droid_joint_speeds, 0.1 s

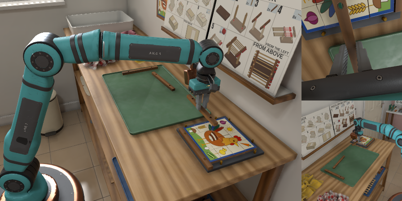R joints 32 19 78 1 83 -105, 732 -411 82, 0 1 -100, -96 28 0, 17. Camera 69 -945 646, 51 67 -55, 80 -61 0

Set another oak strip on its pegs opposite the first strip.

[0.21, 0.37, -0.54, 0.00, 0.17, -0.21, 0.86]
